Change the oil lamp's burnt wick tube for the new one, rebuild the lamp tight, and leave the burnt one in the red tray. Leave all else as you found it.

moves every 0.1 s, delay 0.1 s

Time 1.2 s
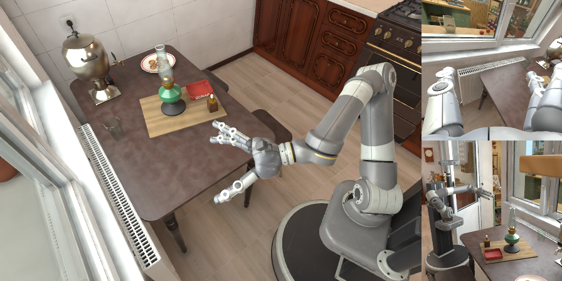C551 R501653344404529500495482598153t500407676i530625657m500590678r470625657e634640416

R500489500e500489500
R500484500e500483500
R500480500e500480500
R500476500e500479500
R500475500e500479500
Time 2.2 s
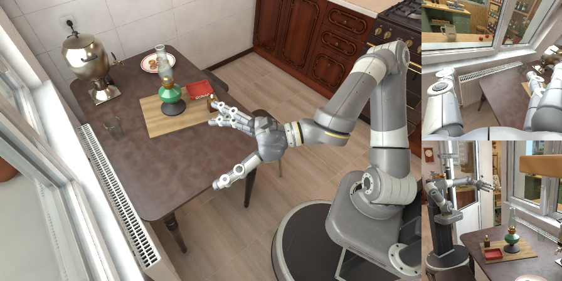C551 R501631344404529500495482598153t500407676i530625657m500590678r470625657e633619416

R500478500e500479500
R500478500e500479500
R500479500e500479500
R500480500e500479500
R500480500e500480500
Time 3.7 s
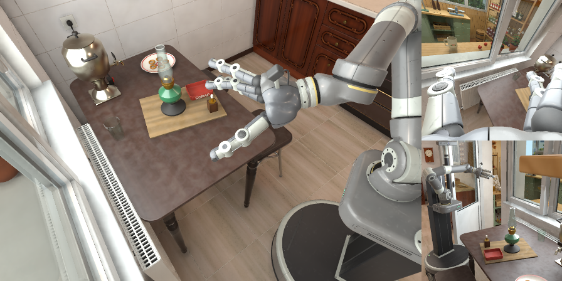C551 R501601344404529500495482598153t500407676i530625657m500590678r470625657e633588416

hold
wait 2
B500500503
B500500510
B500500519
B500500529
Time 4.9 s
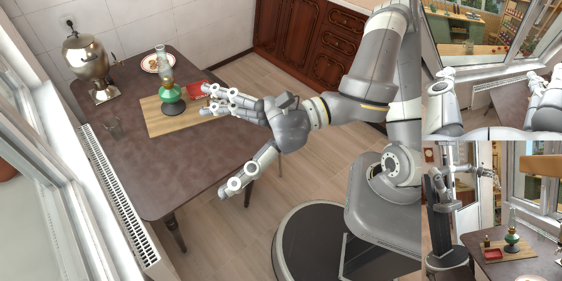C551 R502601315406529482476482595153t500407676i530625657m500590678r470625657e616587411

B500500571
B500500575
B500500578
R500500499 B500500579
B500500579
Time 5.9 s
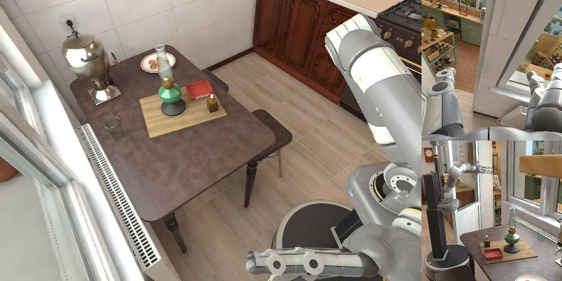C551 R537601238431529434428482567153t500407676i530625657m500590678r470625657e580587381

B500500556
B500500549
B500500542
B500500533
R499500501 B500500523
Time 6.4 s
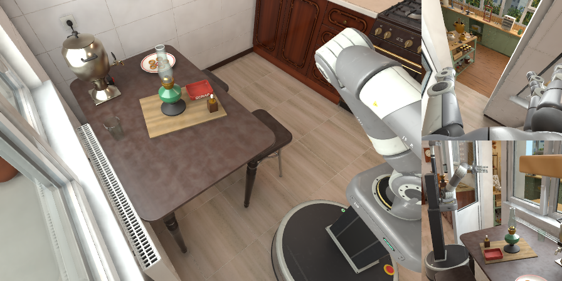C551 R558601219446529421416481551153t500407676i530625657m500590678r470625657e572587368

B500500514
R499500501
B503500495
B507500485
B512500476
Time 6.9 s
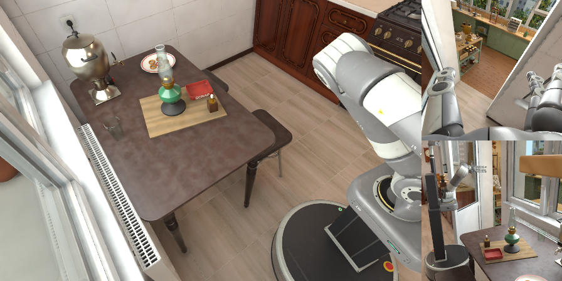C551 R560601217447529420415481549153t500407676i530625657m500590678r470625657e571587368

R498500500 B517500468
B521499459
R499500501 B525499451
B528499446
B532498439
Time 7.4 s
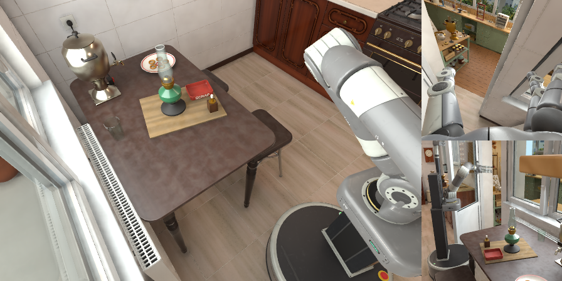C551 R532601227436529429423482561153t500407676i530625657m500590678r470625657e566588376

R499500500 B535498432
R498500501 B537498429
B539497426
B540497423
B541497422
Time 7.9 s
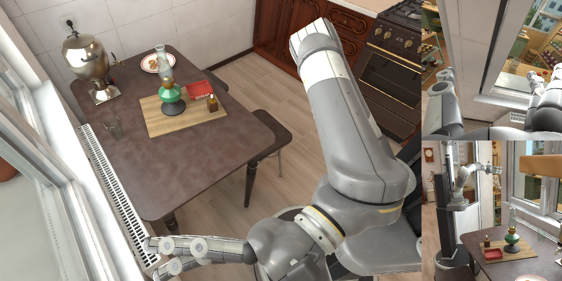C551 R487601257419529449443481580153t500407676i530625657m500590678r470625657e560588391

B541497421
B541497422
B540497424
B539497426
B537497430
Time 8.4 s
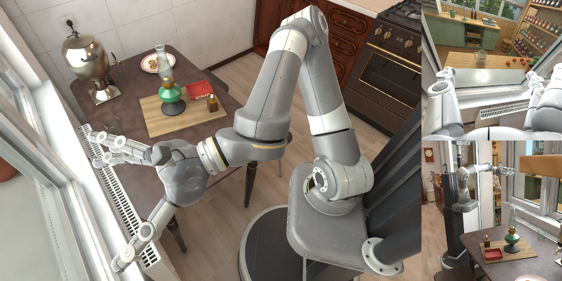C551 R449601302408529475469482593153t500407676i530625657m500590678r470625657e559588408

B534497436
B531498441
B528498448
B525498454
B520499462
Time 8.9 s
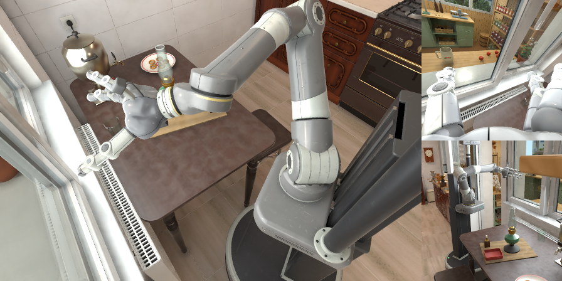C551 R430601344404529498492482598153t500407676i530625657m500590678r470625657e562588421

B515499472
R501499498 B511499478
B507499486
R500500498
hold
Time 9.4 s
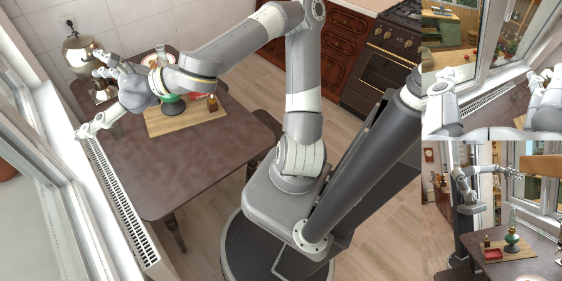C551 R426601360405529506500482598153t500407676i530625657m500590678r470625657e563588424

hold
R500500501
hold
hold
R502501507500502499500t500502500m500499500 B500500500
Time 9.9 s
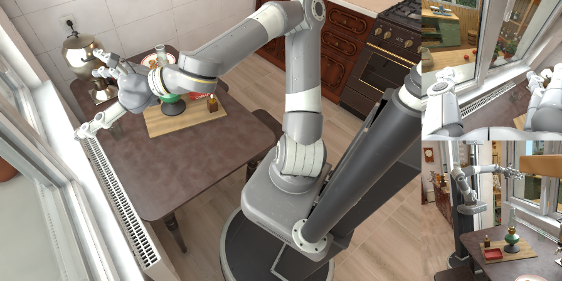C551 R426601360405529506501482598153t500407676i530625657m500590678r470625657e563588424

R503503516499503497500t500510500m500490500
R505505528498505496500t500512500m500488500
R507507538497508494500t500511499m500489499
R509508547497510492500t500509499m500490499
R511509553496512491500t500507500m500489500
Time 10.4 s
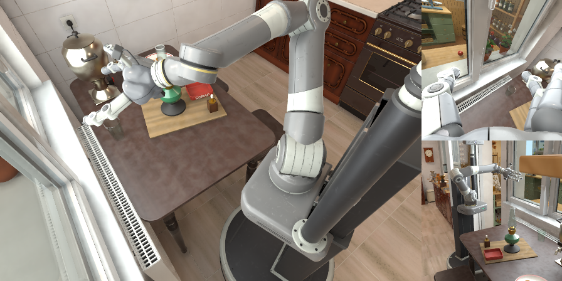C551 R429604374408537514509484598132t500421676i530625657m500576678r470625657e570590426

R511510556496513491500t500506500m500488500
R511510557495513491500t500506500m500488500
R510510557495513492500t500507500m500488500
R510510557495513492500t500508500m500488500
R511511556495513492500t500509499m500488500
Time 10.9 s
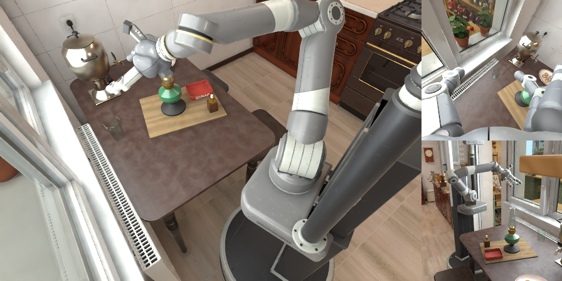C551 R435610406421553530530490595104t500430676i530625657m500558678r470625657e579592425

R511511556494513492500t500509500m500489500
R511510557494513492500t500509500m500495500
R510510557494513492500t500510500m500496500
R510510556494513493500t500510500
R510510556494514493500t500510500e491497500
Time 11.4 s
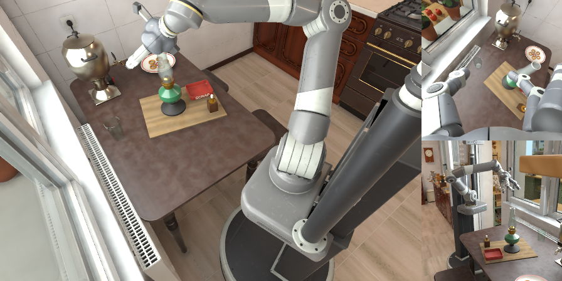C551 R441617439439568540551496586080t500443676i530625657m500546678r470625657e579590423

R510510557493514494500t500499500
R510510556493513494500t500506499i500497502m500487498r500497502
R510509551494512494500t500503500i500500499m500499500r500500499
R508507544495511495500t500505500i500501499r500501499
R505506534496508497500t500503500m500506501e486502504
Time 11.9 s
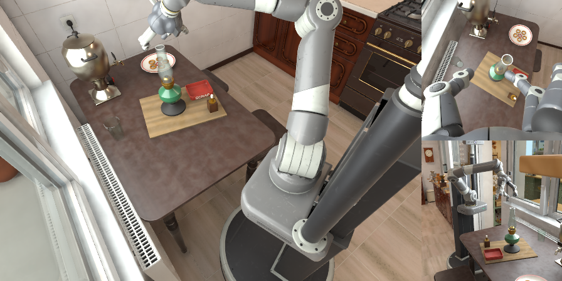C551 R447622469457580542570500572067t500451676i530623658m500540678r470623658e571589424

R504504524498506498500e489503504
R503503515499504499500
R501501506500502499500
hold
hold
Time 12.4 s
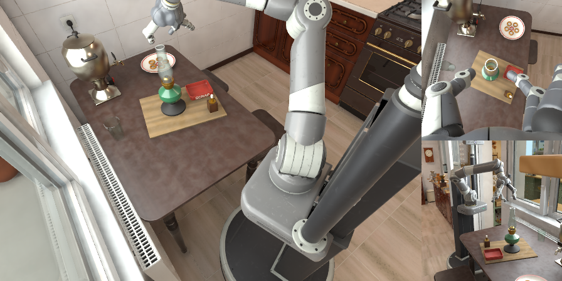C551 R449624479463583542575500566068t500453676i530625657m500544678r470625657e567590426

R500500500
hold
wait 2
R498505501t500505500m500495500
R497512503
R494520506t500505500m500495500
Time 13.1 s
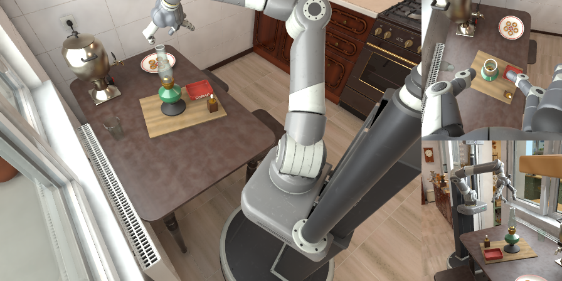C551 R448627479464583542575499566062t500456676i530625657m500541678r470625657e567591426

R493527508t500505500m500495500
R492530508t500505500m500495500e497516512
R492529508t500505500m500495500
R493525507t500505500m500495500
R495520505t500505500m500495500
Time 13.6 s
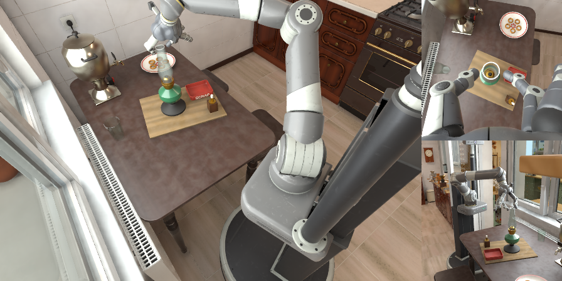C551 R444642484464583542575500566049t500462676i530625657m500534678r470625657e564598432

R497512503t500505500m500495500
R499505501t500505500m500495500
R500502500t500505500m500495500
R500500500500499500500t500505500m500495500
Rt500502500m500500499
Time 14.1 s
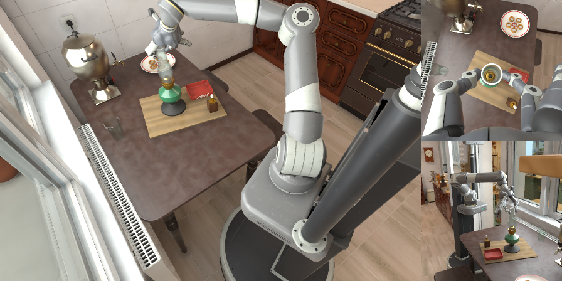C551 R443646485463583542575500566037t500468676i530625657m500528679r470625657e564599433

Rt500508498i500497503m500486496r500497503
R500498500t500517494i500494506m500473490r500494506
R500495500t500524491i500493506m500463484r500493506
R500491500i500492506r500492506
R501488499t500524491i500492506m500464484r500492506
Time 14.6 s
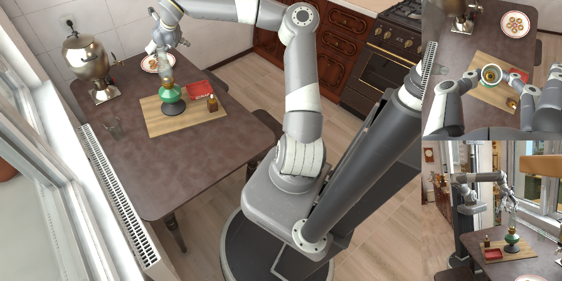C551 R443644485463583542575500566033t500470675i530617663m500526678r470617663e564598432

R500484500i500492506r500492506
R500479500i500492505r500492505e498495497
R500478499i500492505r500492505
R500483500i500492505r500492505
R500490500i500492505r500492505
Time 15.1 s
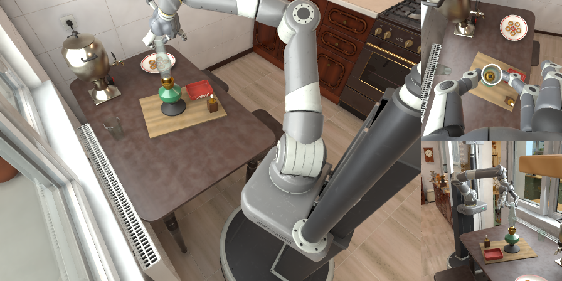C551 R443634485463583542575500566033t500470675i530605671m500526678r470605671e562595430

R500496499
R500498500
hold
hold
hold
R503497494500499501500
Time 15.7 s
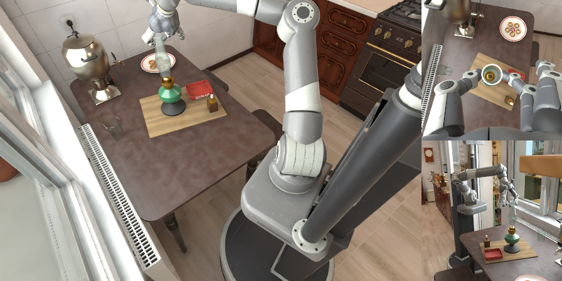C551 R443633485463583542575500566033t500470675i530599675m500526678r470599675e562594430

R505495486
R511491473500498500500
R515491462500497499500e522490490
R519496453500497499500e526492490
R520506449500497499500e529495490
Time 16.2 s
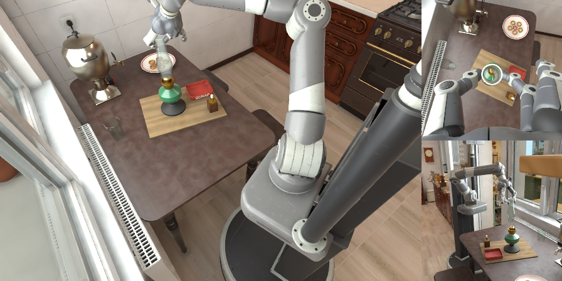C551 R449629471461583541572500569033t500470675i530599675m500526678r470599675e573590425

R518521451500497500500
R516535457499497499500
R513547468499497499500
R509554476499497499500e512518510
R508557480e508520513
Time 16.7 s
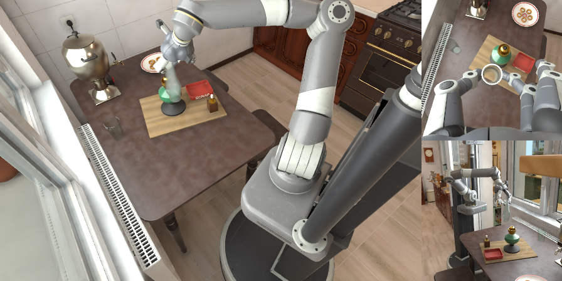C551 R457647448460582540569499573033t500470675i530599675m500526678r470599675e584594425

R507557482499498500500
R506555484500498500500
R506552486500498500500
R504544490
R502535495e495515510
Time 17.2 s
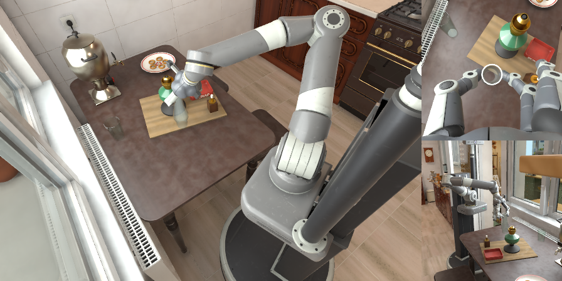C551 R461677439459583538566499575033t500470675i530599675m500526678r470599675e585603431

R501525498
R501517499
R501510499
R500505500
R500502501
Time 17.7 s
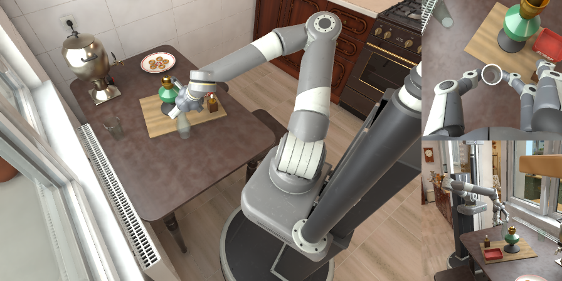C551 R461688438458583538566499575033t500470675i530599675m500526678r470599675e583607434

hold
hold
Rt500512497m500481494
R500501500500499499500t500499500m500499500
Rt500498500m500501500
R500501500500499500500t500498500m500502500
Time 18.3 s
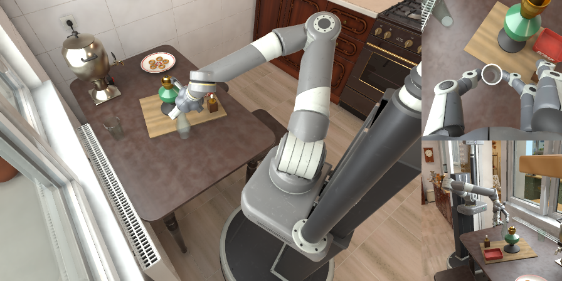C551 R461688438459583538565498576037t500468676i530599675m500528678r470599675e583607434

Rt500497500m500503500
R500499500500499500500t500492500i500507496m500509500r500507496
R500493500t500483500i500514491m500517500r500514491
R500485500t500479500i500514491m500521500r500514491
R499472502498501500500t500484500i500514490r500514490
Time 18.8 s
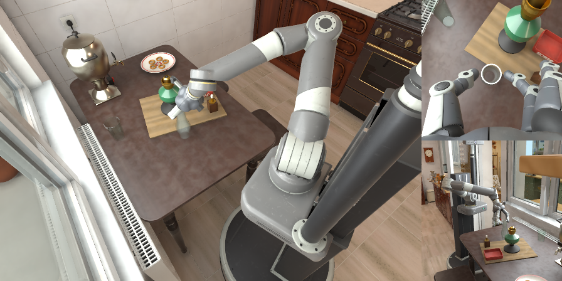C551 R461685438458583537564498576067t500454676i530611668m500544678r470611668e584606433

R497462506496504499500i500513490r500513490
R492466519490512497500
R486477531484520495500i500506495r500506495e470494505
R482486539481523494500m500501500e459499509
R482491542482523493500e455500508
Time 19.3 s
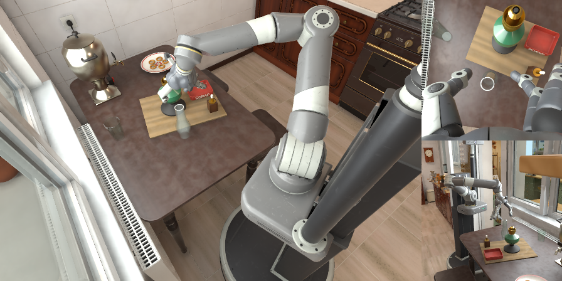C551 R456671451473593526583509555084t500445676i530624657m500552678r470624657e574601433

R483493540486521494500e455501505
R484494538489518494500e456502503
R485493538490517494500e455504502
R486494536492516495500e454506501
R487495533493514495500
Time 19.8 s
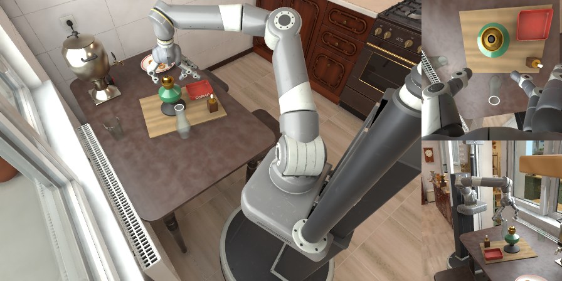C551 R448667472491599509598507521085t500445676i530625657m500553678r470625657e548604435

R488495530494512495500
R489495527495511496500
R490496524497509497500
R494498516498506498500
R497499507
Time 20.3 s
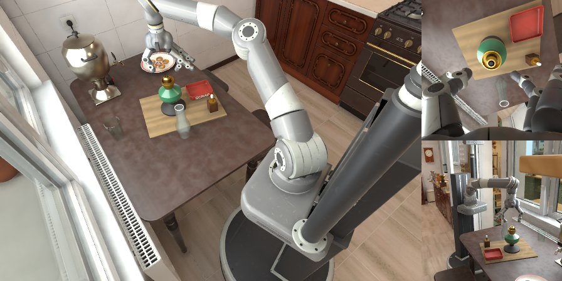C551 R442665485499600499600501502085t500445676i530625657m500553678r470625657e526609432

R500499503501501499500
hold
hold
R500500500500500500500
hold
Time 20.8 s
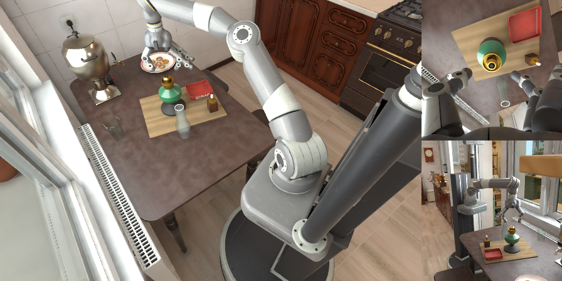C551 R442665485500600500600500501085t500445676i530625657m500553678r470625657e524609431

R499500500
hold
R500500500
Rt500504500m500497500
R500504500t500505500m500495500
R500509500t500505500m500495500
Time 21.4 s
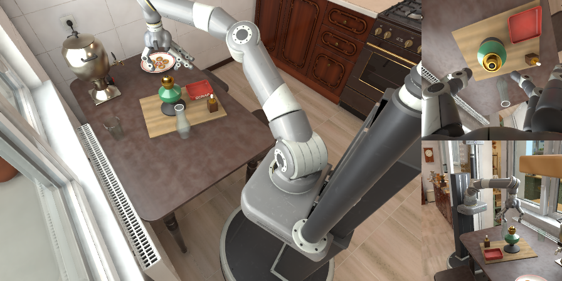C551 R442665485500600500600500501082t500446676i530625657m500551678r470625657e524610431

R500517500t500505500m500495500
R500524500t500505500m500495500
R500527500t500505500m500495500e508513509
R500526500t500505500m500495500e507514509
R500522500t500505500m500495500
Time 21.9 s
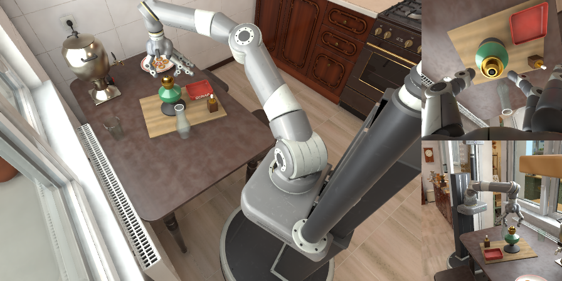C551 R442677485500600500600500501068t500453676i530625657m500544678r470625657e527615435

R500517500t500505500m500495500
R500510500t500505500m500495500
R500505500t500505500m500495500
Rt500505500m500499500
Rt500501500
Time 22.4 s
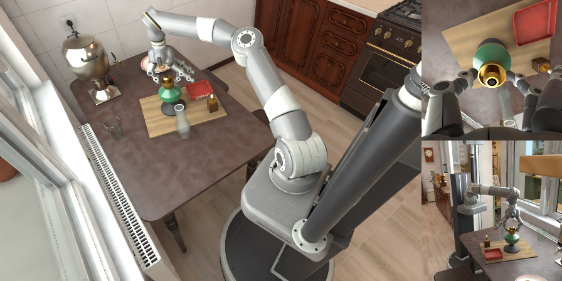C551 R442684485500600500600500501056t500460676i530625657m500539678r470625657e528617436

R500500500500499500500t500510498i500498501m500483496r500498501
R500500500500497500500t500521494i500495504m500465489r500495504
R500500500500481500500t500532489i500493506m500452479r500493506
R500499500500463500500i500492506m500453480r500492506
R499499500500455500500t500532489i500492506m500452480r500492506e500500500
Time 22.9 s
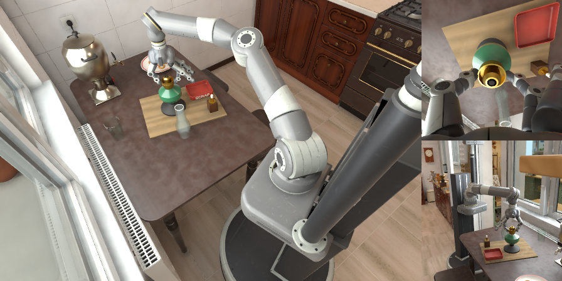C551 R442684485500600500598500522051t500462675i530619662m500536677r470619662e528616436

R500499500500454500500i500492506r500492506
R500499500500454500500i500492505r500492505
R500499500500454500500i500492505r500492505e500501500
R500499500500454500500i500492505r500492505
R500499500500454500500i500492505r500492505
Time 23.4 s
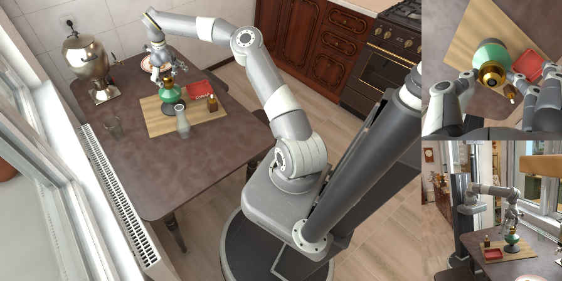C551 R442684485500600500544500590051t500462675i530606671m500537677r470606671e528616436

R500499500500454500500e500500500
R499499500500454500500
R499499500500454500500
R499499500500454500500e500500499
R499499501500454500500
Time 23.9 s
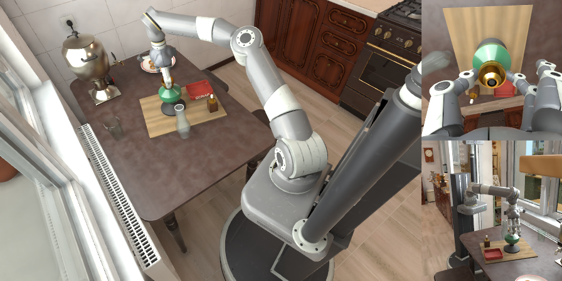C551 R442684485500600500456500590051t500462675i530599675m500536678r470599675e528616436

R499499501500454500500
R499499500500454500500e499500500
R499499500500454500500
R499499500500454500500
R499499500500454500500e498501499
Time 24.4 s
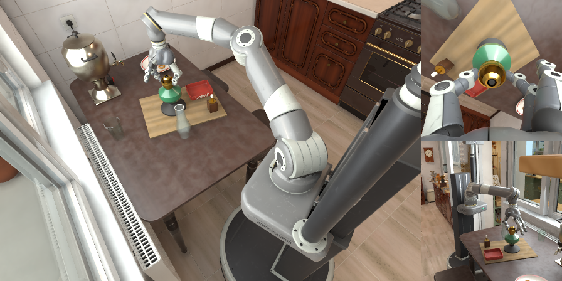C551 R442683485500600500402500522051t500462675i530599675m500536678r470599675e528615435

R499499500500454500500
R499499500500454500500
R499499500501454499500e499500500
R499499500501454499500
R499499500500454500500
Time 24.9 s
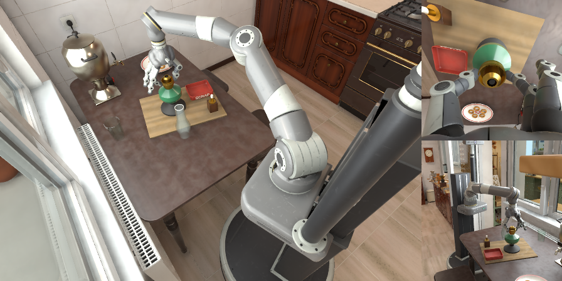C551 R442683485500600500422500437051t500462675i530599675m500536677r470599675e527615435

R499499500500454500500e499501500
R499499500500453500500
R499499500500452499500
R499499499501453499500e500499499
R499499499500463500500
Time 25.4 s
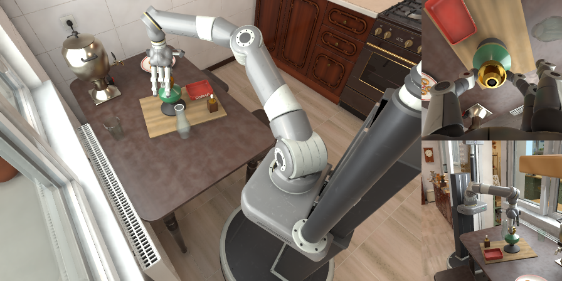C551 R442683485500600500503500400051t500462675i530599675m500536678r470599675e527615435

R499499500500482500500
hold
hold
R499499499500500500500t500526493i500499500m500461486
Rt500510498m500484497
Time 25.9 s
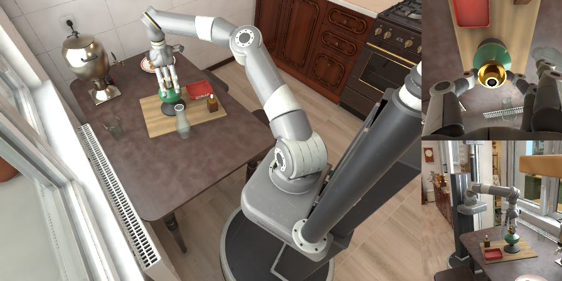C551 R442683485500600500528500404051t500462675i530599675m500537678r470599675e527615435

Rt500499500i500501500m500501500
R499499499500499500500t500498500i500501500m500502500
Rt500497500m500502500
R500500500500503500500t500497500m500503500
R500500500501520500500t500495500i500511493m500504500r500511493
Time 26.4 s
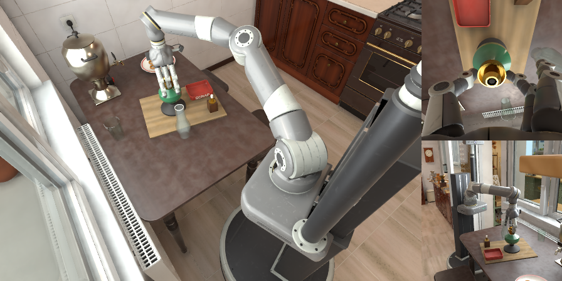C551 R442683485500600500529500404058t500459676i530600675m500539678r470599675e527615435

R500500500501539500500i500518488r500515491e502501501
R500500500500547501500i500518487r500516490
R501501501500548501500i500514490r500513490
R501500500500547500500i500509493r500507494e500501500
R500500499500547500500r500508493
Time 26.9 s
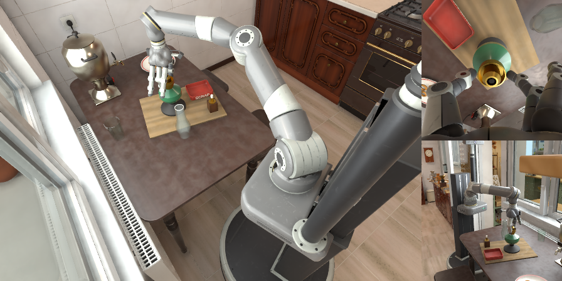C551 R442683486500600500453500411065t500455675i530621660m500543678r470617664e527615435

R500500500500548500500i500502498
R501499500500548500500r500508493e501501501
R500500500500547501500r500505496
R500501500500547501500i500501499
R500500500500547500500e500501500
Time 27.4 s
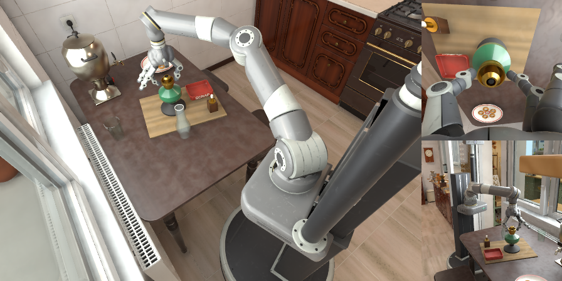C551 R442683485500600500401500485065t500455675i530624657m500543678r470625657e527615435

R500499499500547500500
R501500500500547500500
R501499500500547501500r500499500e503502502
R500500500500547501500
R500501501500547500500
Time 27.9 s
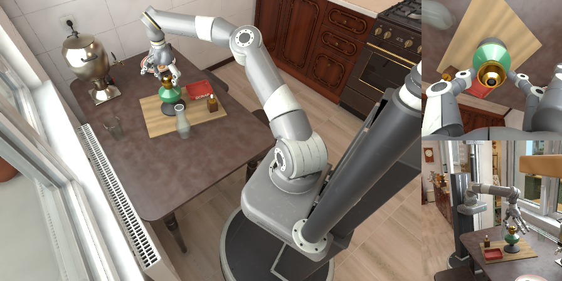C551 R442683485500600500428500570065t500455675i530624657m500543678r470624657e527616436

R500499500500548500500r500501500e500501501
R500499499500547501500r500500501
R501500500500547501500r500500501
R500500500500548500500e500501500
R499500499500547500500
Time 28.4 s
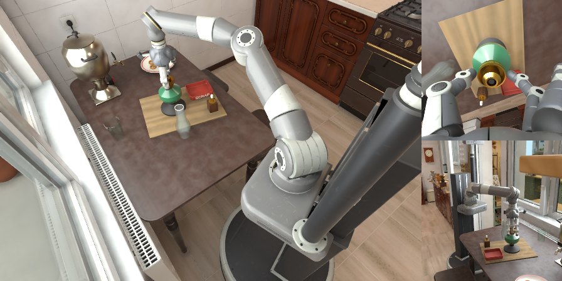C551 R442683485500600500513500599065t500455675i530624657m500543678r470624657e528616436

R500500500500547500500r500501499
R501499500500547500500r500502498e501502501
R500500500500547501500
R500501500500547501500
R500499500500548500500e500501500
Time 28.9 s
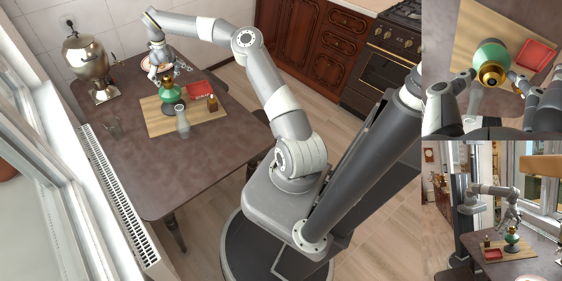C551 R442683485500600500587500549065t500455675i530624657m500543678r470623659e528616436

R500499500500547500500
R500500500500532500500
R500500500500513500500
hold
hold
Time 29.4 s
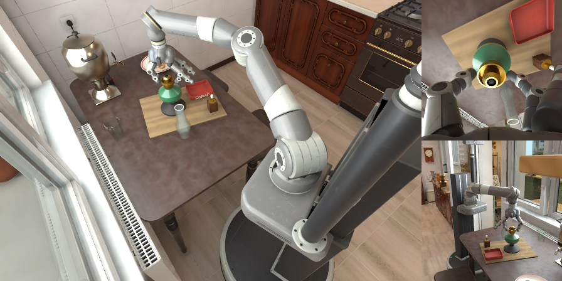C551 R442683485500600500600500493065t500455675i530624657m500543678r470623659e528617436

Rt500501500m500498500r500502498
R500500500500499500500t500510500m500490500
R500500500500498500500t500504500i500499501m500494499
R500500500500495500500t500514498i500495505m500479495r500499501
R500500500500479500500t500523494i500493506m500464488r500496503
